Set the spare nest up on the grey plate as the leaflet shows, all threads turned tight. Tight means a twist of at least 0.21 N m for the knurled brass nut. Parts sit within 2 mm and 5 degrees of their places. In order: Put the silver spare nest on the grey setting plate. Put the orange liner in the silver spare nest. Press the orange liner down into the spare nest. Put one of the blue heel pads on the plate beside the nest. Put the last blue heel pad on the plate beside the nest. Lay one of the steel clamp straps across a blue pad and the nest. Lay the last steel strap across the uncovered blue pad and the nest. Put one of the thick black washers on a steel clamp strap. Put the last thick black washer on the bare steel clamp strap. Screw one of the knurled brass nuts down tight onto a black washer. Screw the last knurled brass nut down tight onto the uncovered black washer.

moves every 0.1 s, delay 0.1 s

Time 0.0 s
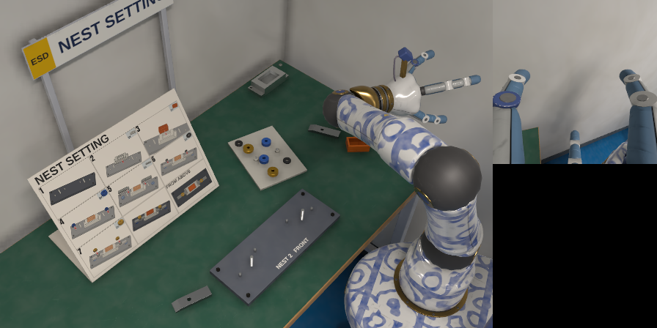C549 R604694477593506536533526409142t500418647i571541647m429541647e574659384

hold
R500497500
R500491500e500491500
R500483500e500482501
R500476500e500477500
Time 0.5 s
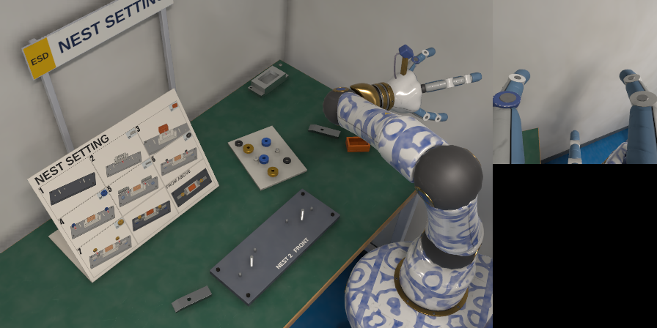C549 R604689477593506536533526409142t500418647i571541647m429541647e574656384

R500472500e500478498
R500474500e500478498
R500477500e500478500
R500479500e500478501
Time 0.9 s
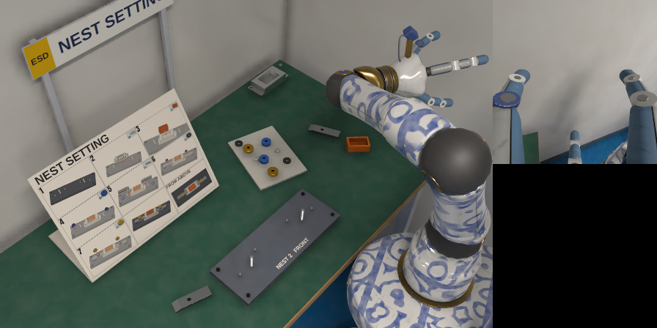C549 R604680477593507536533526409142t500418647i571541647m429541647e574647384

R500480500e500478501
R501484500e499478502
R501491500e499485503
hold
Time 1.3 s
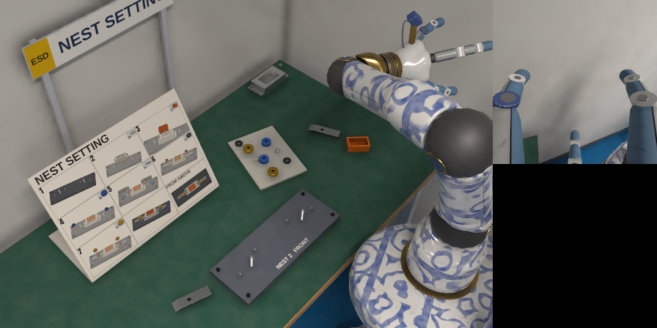C549 R605673477593506536533526409142t500418647i571541647m429541647e574638384

hold
hold
hold
hold
B503498496
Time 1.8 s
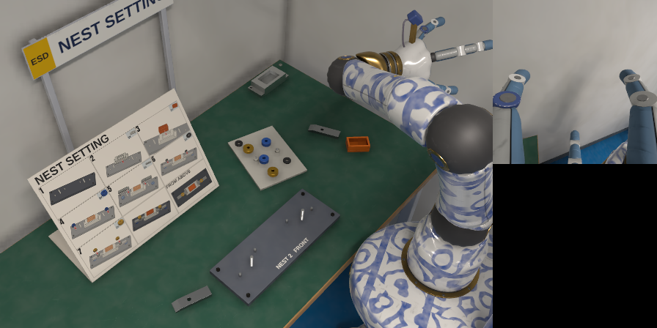C549 R605673477593506536533526409142t500418647i571541647m429541647e574638384

B511492489
R499500502 B520485479
B528479470
B534474462
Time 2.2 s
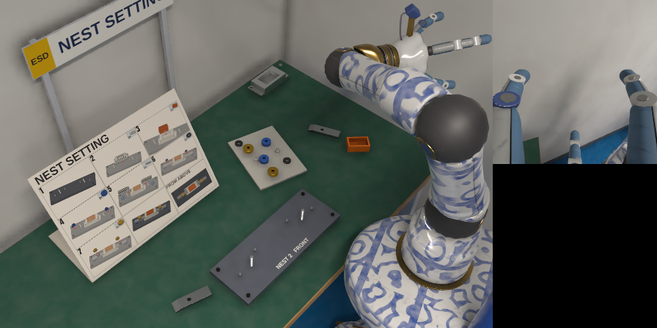C549 R604673485595506531529526408142t500418647i571541647m429541647e569638394

B539469456
B542467453
B543466452
B542467454
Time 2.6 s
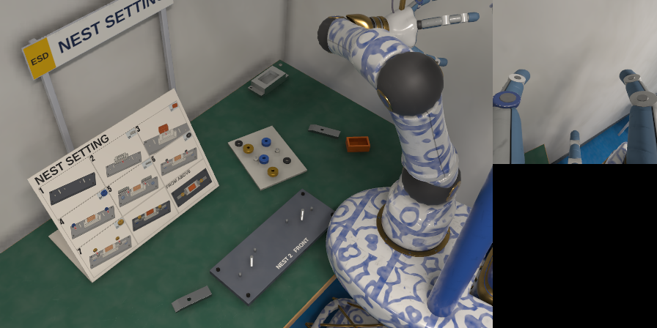C549 R606673508598506517514526405142t500418647i571541647m429541647e559638420

B540469457
B535473461
B528478468
B521484477
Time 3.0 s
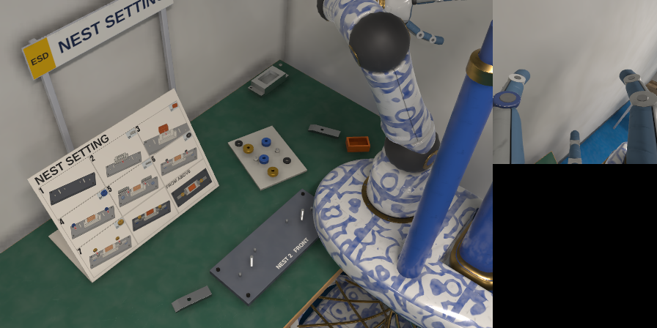C549 R609673522600506507505526404142t500418647i571541647m429541647e553638443

B512491487
hold
hold
hold
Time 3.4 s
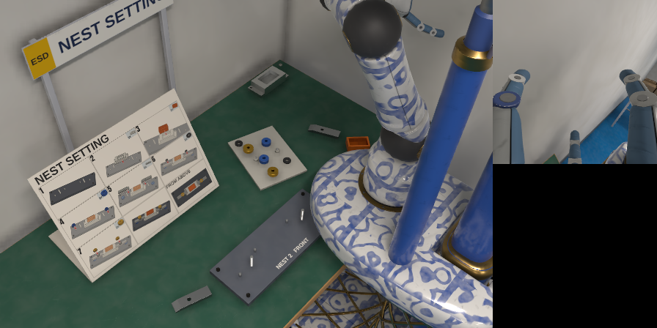C549 R610673525600506505503526404142t500418647i571541647m429541647e552638448

hold
hold
hold
hold
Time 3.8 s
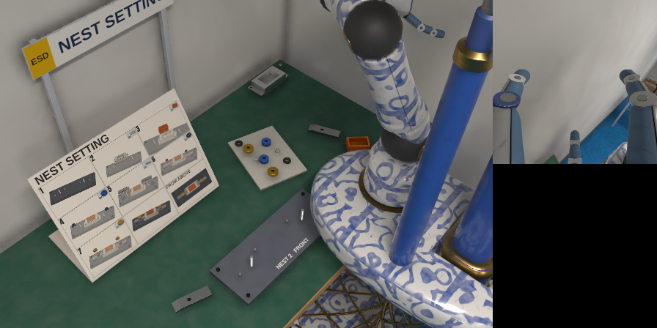C549 R610673525600506505503526404142t500418647i571541647m429541647e552638447

R499500501501500500500
R496501504504500501500
R491504509508499502500e493503505
R485507514512499504500e488505507
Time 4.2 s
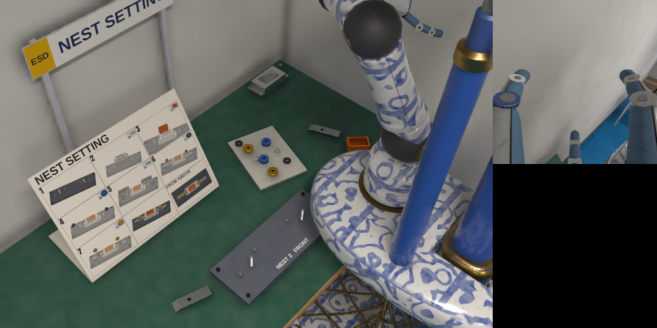C549 R609674527600508506503532405142t500418647i571541647m429541647e551638449

R480510520517498505500e484506510
R475515525520498507500e483506514
R470521530523498510500
R466529535525498512500
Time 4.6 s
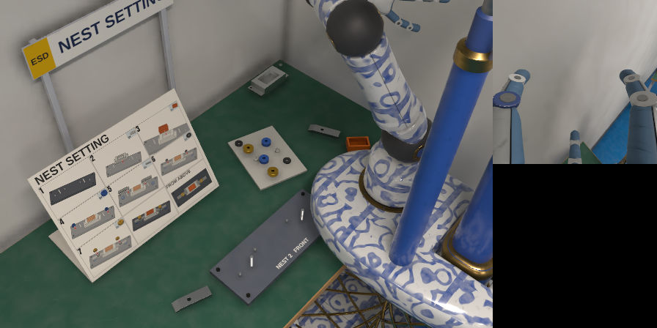C549 R596682539598517512499560420142t500418647i571541647m429541647e543642454

R463538540527499515500e480511529
R460547543527501518500e485511535
R457557544527503522500e488512539
R455567544527506526500e491513543
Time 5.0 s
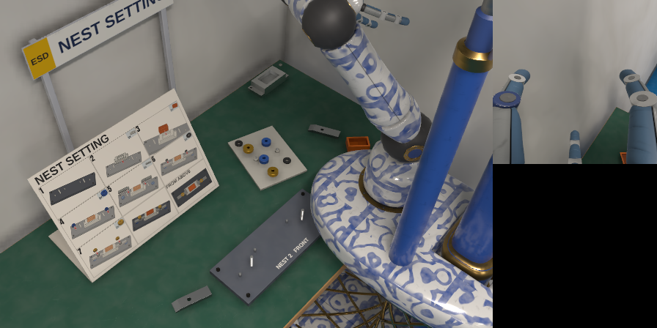C549 R582700554593532518482581445142t500418647i571541647m429541647e534648469

R454574541525509529500e496513546
R453579537523513532500e502513548
R451579531521517535500e508513549
R449576526519522536500e514512548
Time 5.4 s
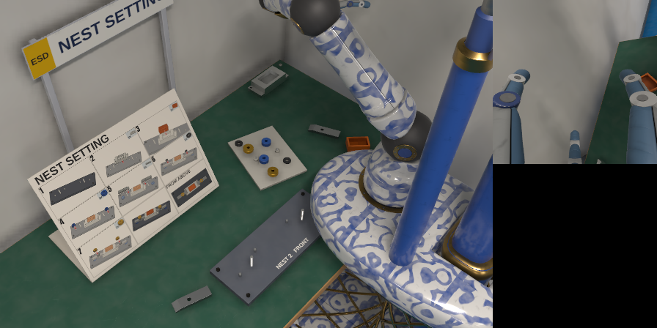C549 R559738570573566516435575485142t500418647i571541647m429541647e533655489

R448569522516526537500e519512547
R448559519512528537500e523511544
R449546517510529535500e525510539
R452533517507530533500e527509535
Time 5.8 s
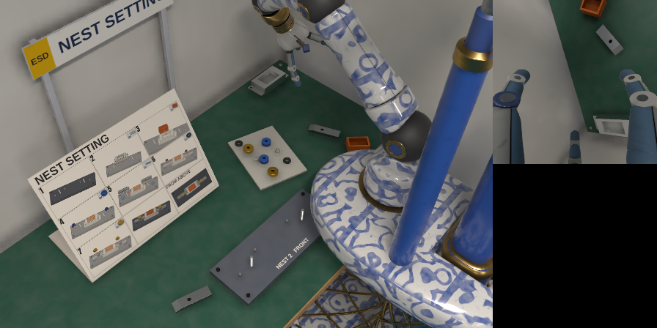C549 R536762577539592506411536528142t500418647i571541647m429541647e540661507

R456522516505529530500e527508530
R463512516503526526500e526506524
R470505514501522521500e522505519
R477500512501518517500e518503514
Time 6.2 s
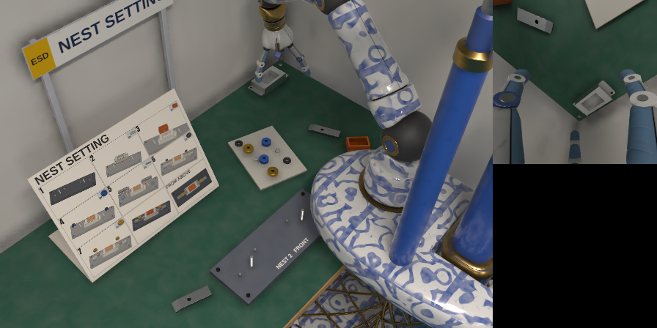C549 R522767582511599501419509558142t500418647i571541647m429541647e549665518

R485499508500512512500e514502509
R493499504500506507500
R498499502
hold
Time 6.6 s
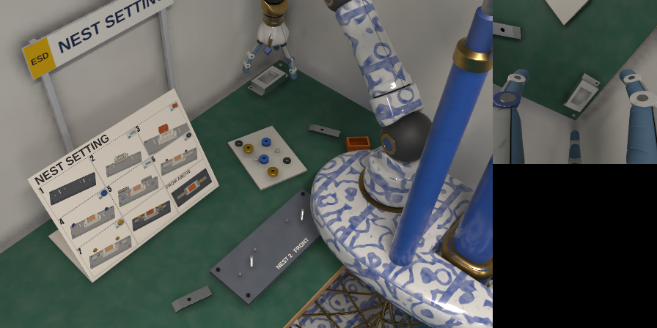C549 R518767584500600500426500567142t500418647i571541647m429541647e552665521

hold
hold
R499502503t500504500i496498500m504498500
R497504508t500510500i491495500m509495500
R495507514t500512500i490494500m510494500
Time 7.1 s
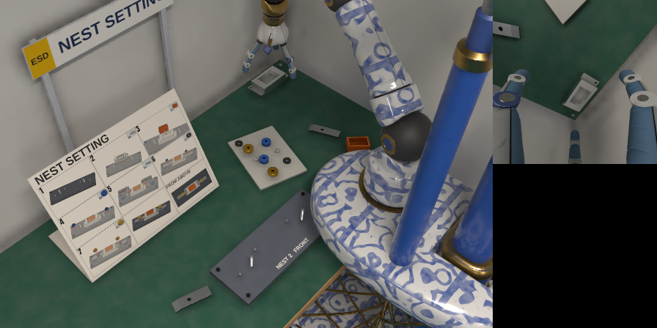C549 R517767586500600500426500567138t500422647i567539647m433539647e552667522

R494509519t500510500i491495500m509495500
R494510521t500507500i491495500m509495500
R494510522t500506500i497498500m503498500
R493511522t500505500i497498500m503498500
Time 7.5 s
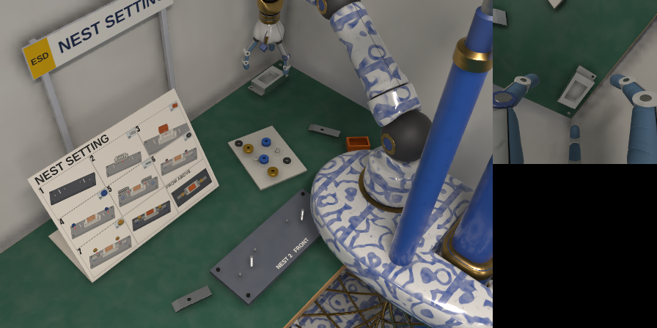C549 R514771594500600499425500567114t500434647i556533647m444533647e550677528

R493511521t500502500i495497500m505497500
R493512521t500515501i472484498m528484498
R494512520t500499500i498499500m502499500
R496512515t500507500i492495500m508495500
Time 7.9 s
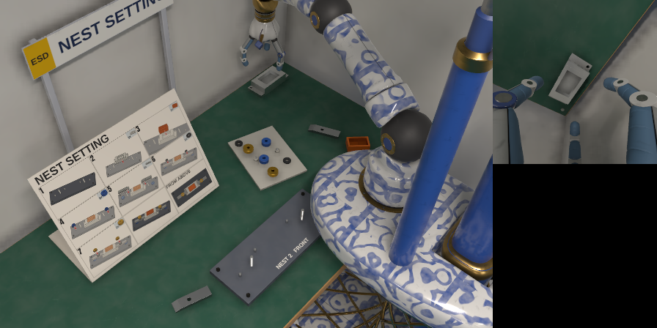C549 R511777603500600499425501567089t500442648i543525647m457525647e547692533

R497509510t500494499i513508500m487508500
R498506505
R499504503
R499503501i504502499m496502499
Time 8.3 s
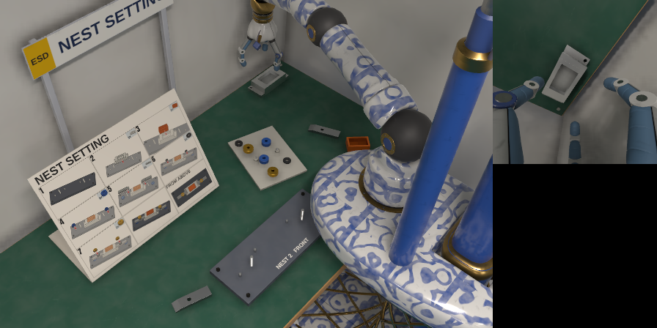C549 R510779605500600500425500567105t500438647i552530647m448530647e547699535

hold
R500500500
hold
hold
hold
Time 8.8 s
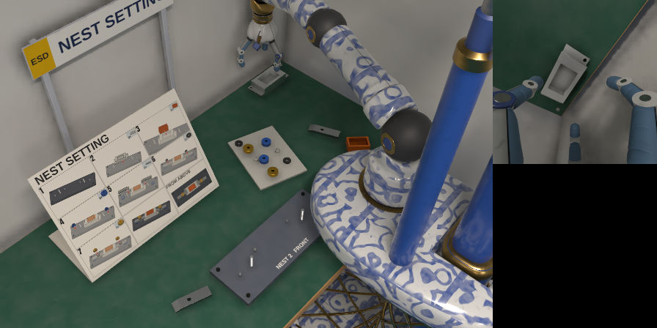C549 R510780606500600500425500567108t500438647i554531647m446531647e547699535

R501504499
R502509499
R504513498500501500500
R506515497
R507516497
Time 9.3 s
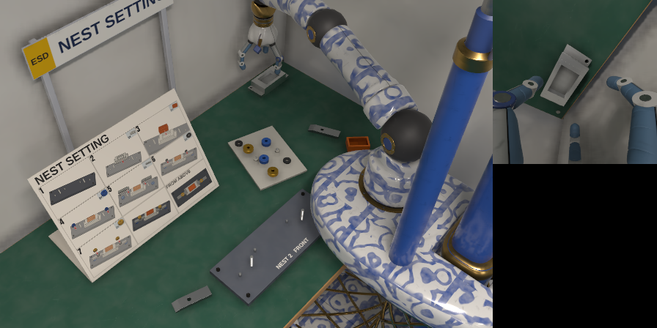C549 R512784605500600500426500567108t500438647i554531647m446531647e547699535

R507517497
R505517497
R503515498500501500500
R502512499
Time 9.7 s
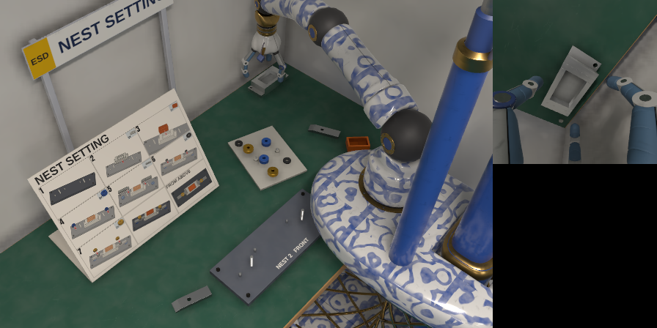C549 R514791604500600500426500567108t500438647i554531647m446531647e548700535

R501510500
R500507500
R500504500
hold
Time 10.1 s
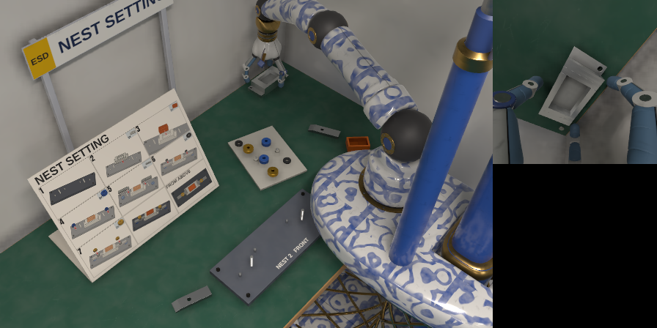C549 R514795604500600500427500568108t500438647i554531647m446531647e548702536

hold
R500500500t500508500i495497500m505497500
hold
Rt500506500
Rt500501500i495497500m505497500
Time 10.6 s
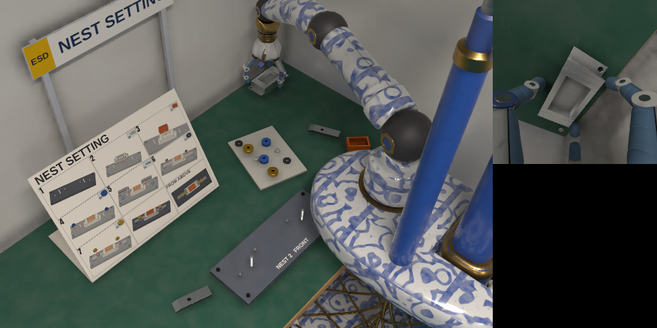C549 R514795604500600500427500568097t500445647i549529646m451529646e548702536

Ri495497500m505497500
hold
Rt500502500i496497500m505497500
Rt500503500i496497500m505497500
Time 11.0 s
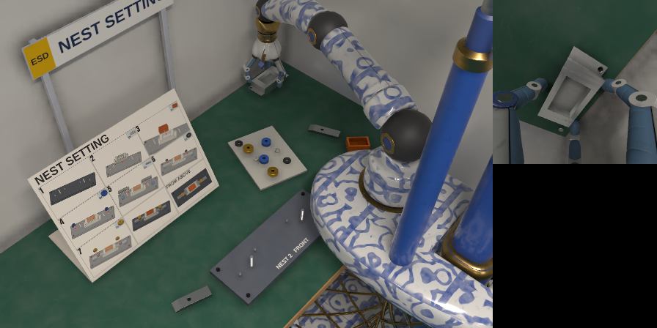C549 R514795604500600500427500568090t500445647i545526646m455526646e548702536

Rt500504500i496497500
Rt500504500i495498500m504497500
Rt500504500i496498500m499500500
Rt500504500i496497500m499500500
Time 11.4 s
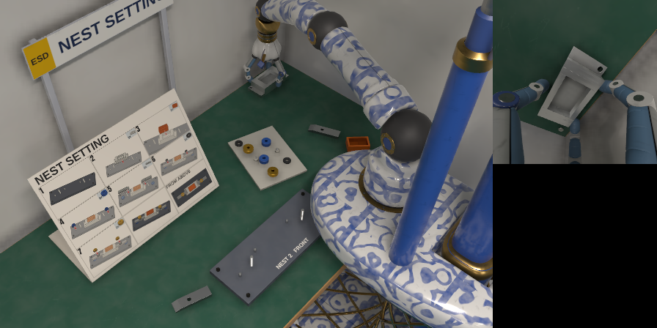C549 R514795604500600500427500568081t500450647i541524647m459524647e548702536

Rt500505500i496497500
Rt500505500i496497500
Rt500500499i496497500
Rt500499500
Ri496496500
hold
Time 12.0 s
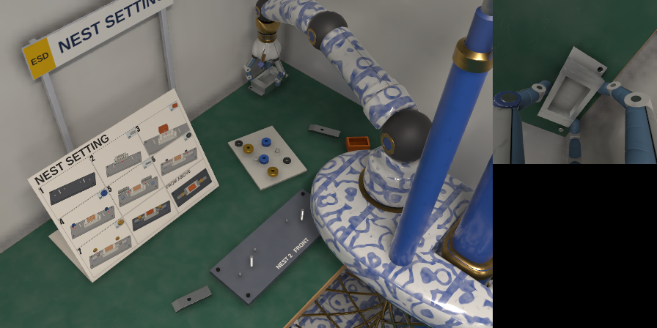C549 R514795604500600500427500568078t500451647i537523647m458524646e548702536

Ri496496500
hold
Ri496496500
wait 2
Ri496495499
Ri496495499
Rt500505499i494494498m506496499
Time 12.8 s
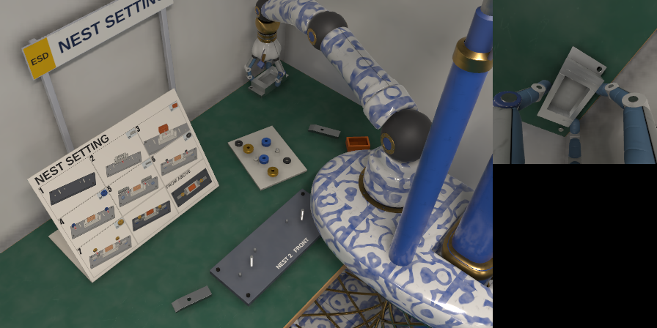C549 R514795604500600500427500568076t500451647i534522647m458524646e548702536

Rt500517497i482487494m520488496
Rt500528493i471481487m532481490
Rt500531491i470480485m531481488
Rt500536489i475478486m523480489
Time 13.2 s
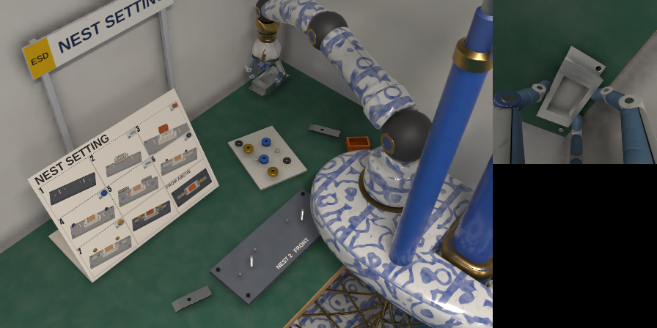C549 R514795604500600500427500568051t500452646i516520642m480520642e548702536

Ri486477491m511480494
Rt500534490i484479489m514482491
Rm515482491
hold
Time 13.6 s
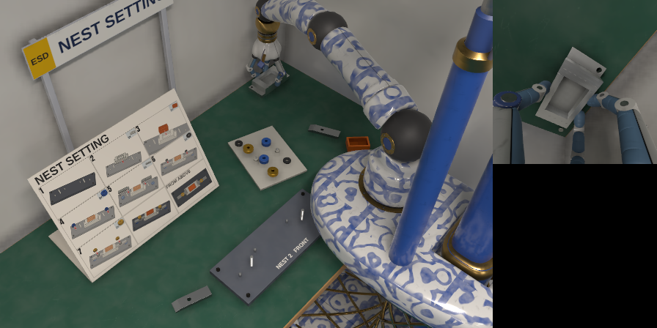C549 R514795604500600500427500568049t500453646i513520642m483520642e548702536

hold
Rm511482492
Ri488478489
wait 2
R501496500
R501492500i489477490
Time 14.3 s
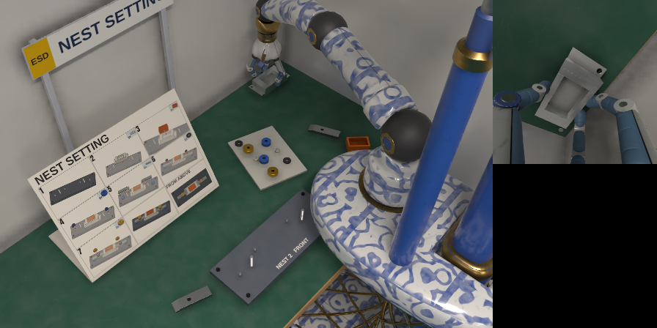C549 R514795604500600500427500568048t500452647i512520641m484519642e548702536

R500487500
R500484499
R500479499i489476490m510481492
R500476499
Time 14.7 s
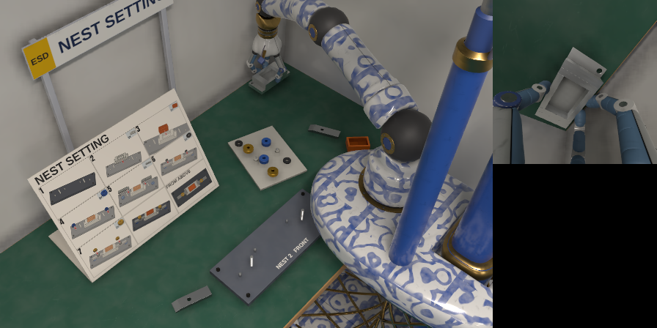C549 R514788603500600500427500568048t500452647i512520642m484519642e548697535

R500474500
R500475500
R500475500i490475489m509480492
R500477499
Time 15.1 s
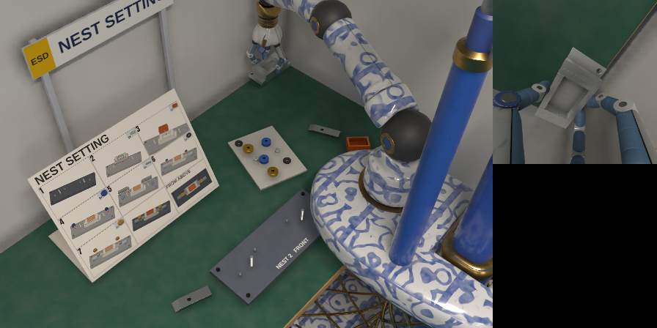C549 R514778604500600500427500568048t500452647i512520642m484519642e549692534

R500482499
R501489500
hold
R500497500
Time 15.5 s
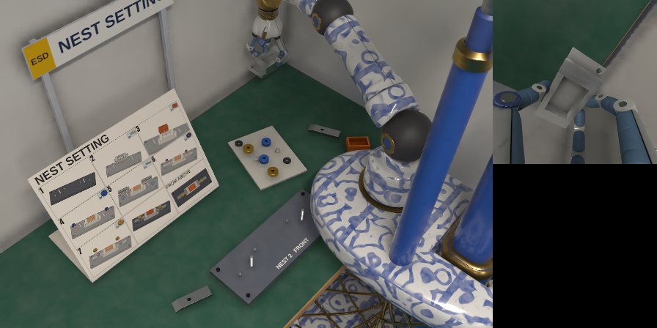C549 R514775604500600500427500568048t500452647i512520642m484519642e549690533

R500498499i491475490m509481493
hold
hold
B499500500
B493503500
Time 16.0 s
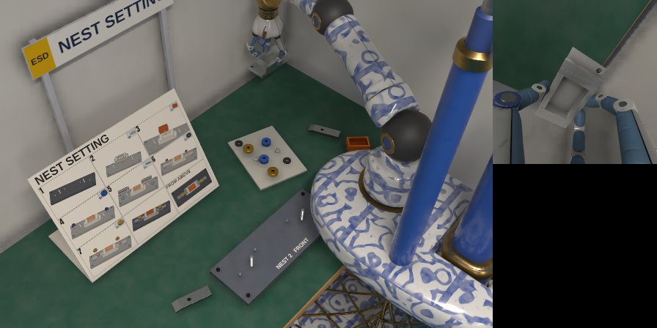C549 R514775604500600500427500568048t500452647i512519642m484519642e549689533

B483508500
R501497498500500499500i492474490m508480493 B470514500
B459518500
B452521499
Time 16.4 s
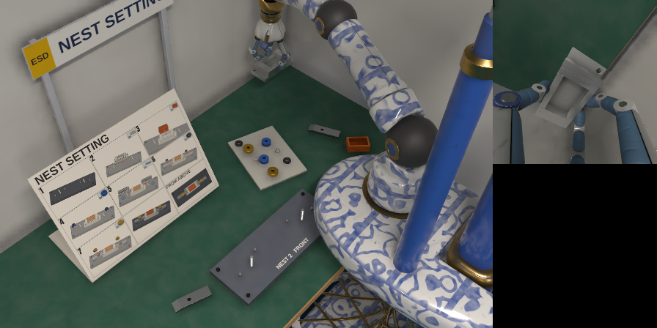C549 R518775595501600499427501568048t500452647i512519642m484519642e554690522

B450522499
B451521499
R499499500 B455519500
B464516500
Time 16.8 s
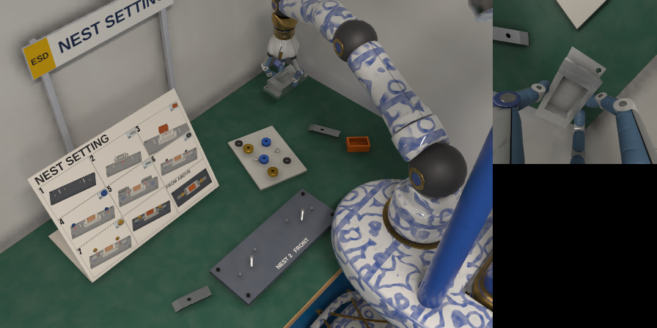C549 R528774572501600500427501568047t500451646i512519642m484518642e563690502

B475512500
Ri493474490m506481493 B487506500
hold
hold
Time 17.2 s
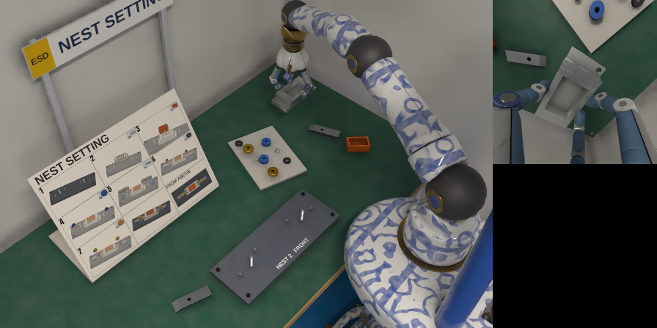C549 R531775565501600500427500568047t500451646i513519642m484518642e566690495

hold
hold
hold
hold
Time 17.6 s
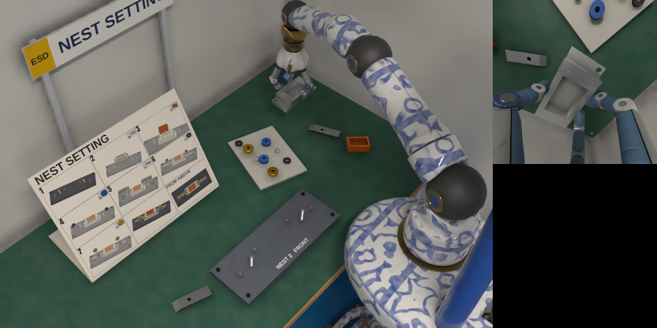C549 R531775566501600500427501568047t500451646i513519642m484518642e565690495

R499495497503500501500
R499490492507500503500
R499487483511500505500i494473490m505481494
R498487475513500507500
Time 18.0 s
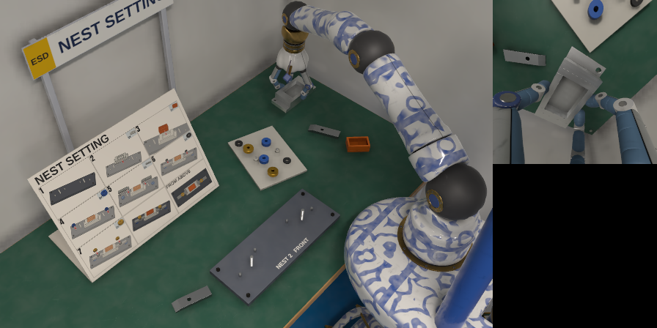C549 R531773564498600507427494568047t500451646i513519642m484518642e567677490

R496487465513499508500
R495488458512499508500
R495490453512500508500
R494492451512500509500
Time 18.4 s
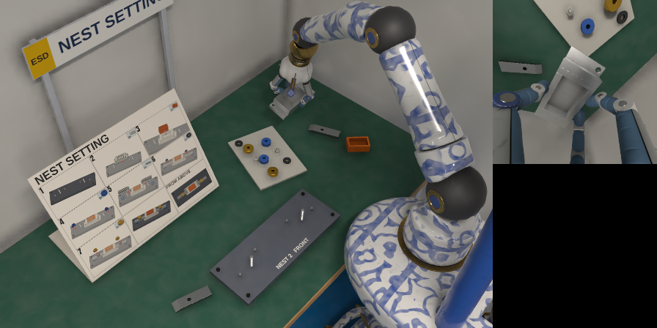C549 R529768550486596525428472564047t500451646i513518642m484518642e570656475

R495493450511499509500
R495494450510499510500i494473490m504481494
R494495451510499511500
R494496451509498512500
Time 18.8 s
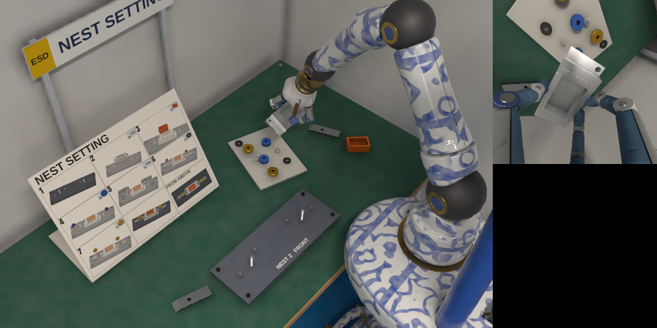C549 R527765530472587541434452557047t500450646i513517642m484517642e573645461

R494497452507498511500
R494498453503498508500
R493500453497498504500
R493502453492498501500i495474491m503482495
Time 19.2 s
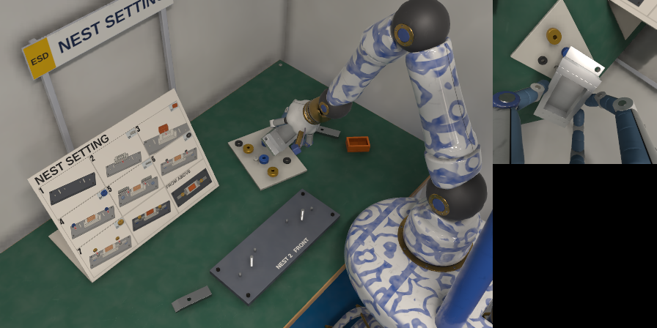C549 R524764510459578547440438551047t500450646i513517642m484517642e575641454

R493503454488498497500
R492505454486498494500
R491505454485498492500
R491506453485498491500
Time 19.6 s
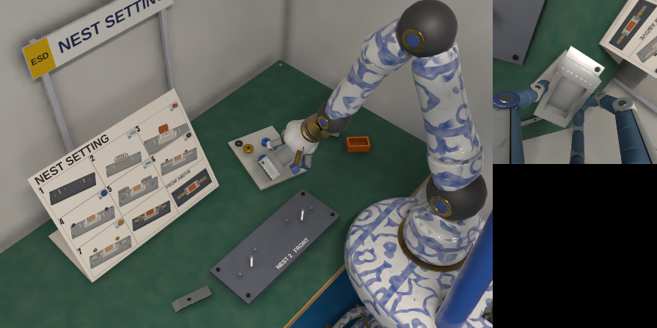C549 R522766490463587533436450559047t500450646i513517642m484517642e574639446

R492507453486498490500
R492509453487499490500
R491510454488499489500
R491511454489499488500
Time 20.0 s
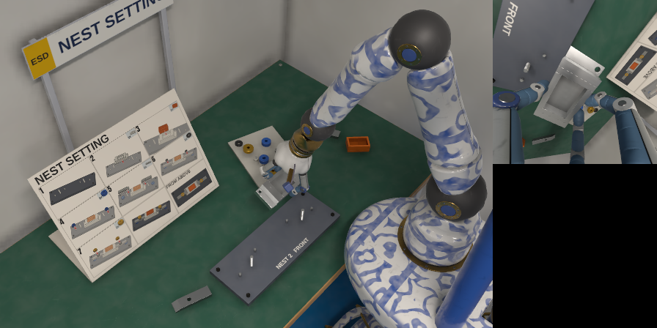C549 R519771468477597513429475566047t500450646i513517642m484517642e567639437

R492513456490499487500i496473491m502481495
R493516460492500487500
R495520472494500488500
R496521483495500491500
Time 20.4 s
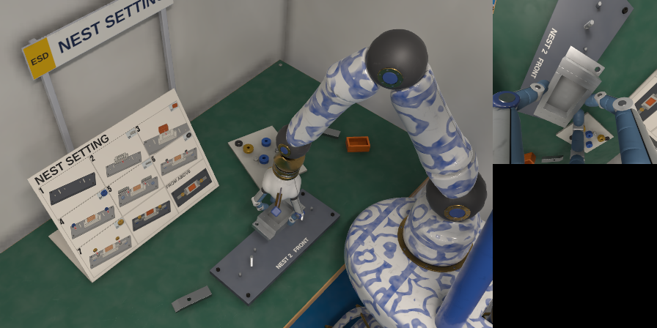C549 R517777453494600503426493567047t500450646i513517642m484517642e556644431

R498518493497500495500
R500513497
R501507499
R501503500
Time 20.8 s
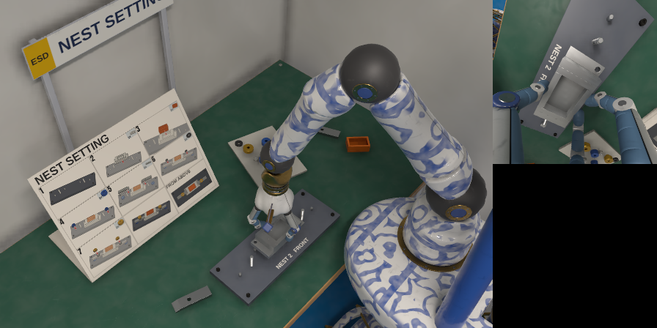C549 R517784450500600500426500567047t500450646i513517642m484517642e549649432

R500501501
hold
hold
Ri496474491m501480495
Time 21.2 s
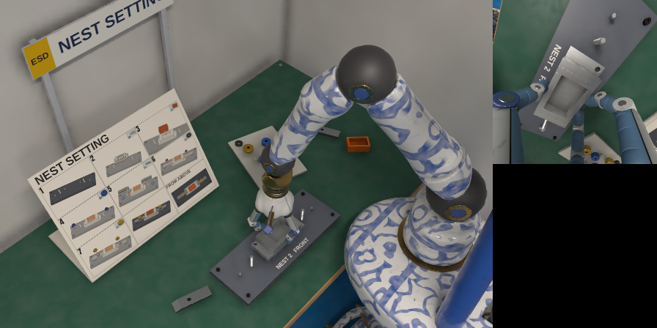C549 R516785450500600500426500567047t500450646i513517642m484517642e549649432

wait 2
R500501501499500498500
R500503502499501497500
R499503502498501496500
R499502501
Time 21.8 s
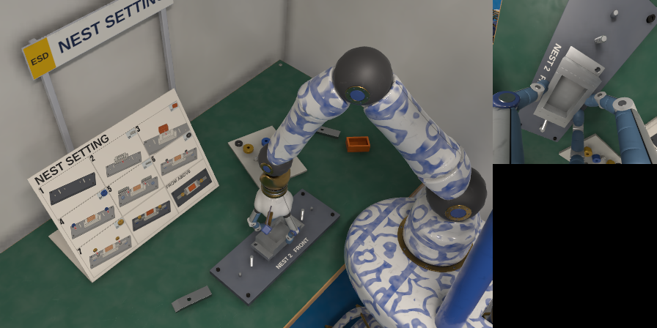C549 R516786450504600498426504568047t500450646i513517642m484517642e547651432

R500501501
R501501500
hold
hold
